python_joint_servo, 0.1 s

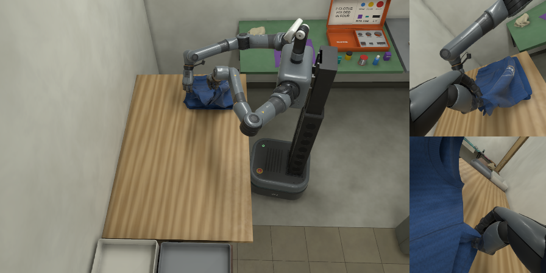R joints 71 27 -56 57 101 -70 -57, 666 -5 129, 0 0 -100, -2 100 0, 3, tips 16 37 124, 24 56 125, 6 56 126, -13 49 121. L joints 74 84 -58 136 93 -59 22, 474 99 294, -3 5 -100, -63 78 6, 0, tips 18 -46 123, 25 -62 122, 6 -55 127, -13 -54 121. Torso joints 658. Base. Camera 167 1461 1758, 16 -56 -81, -97 -22 -5
right.servo_j([1.247, 0.468, -0.986, 0.990, 1.764, -1.223, -0.987])
right.gripper.move(0.003)
right.move_thumb(0.016, 0.037, 0.124)
right.move_index(0.024, 0.056, 0.125)
right.move_middle(0.006, 0.056, 0.126)
right.move_ring(-0.013, 0.049, 0.121)
left.servo_j([1.291, 1.464, -1.006, 2.373, 1.614, -1.028, 0.378])
left.gripper.move(0.000)
left.move_thumb(0.018, -0.046, 0.123)
left.move_index(0.025, -0.062, 0.122)
left.move_middle(0.006, -0.055, 0.127)
left.move_ring(-0.013, -0.054, 0.121)
torso.move(0.658)
base.move(0.000, 0.000, 0.000)

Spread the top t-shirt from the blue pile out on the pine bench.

right.gripper.move(0.000)
right.move_thumb(0.020, 0.067, 0.110)
right.move_index(0.023, 0.039, 0.118)
right.move_middle(0.006, 0.045, 0.121)
left.servo_j([1.321, 1.471, -1.036, 2.376, 1.620, -1.017, 0.380])
left.move_thumb(0.021, -0.072, 0.110)
left.move_index(0.025, -0.055, 0.120)
left.move_middle(0.006, -0.041, 0.120)
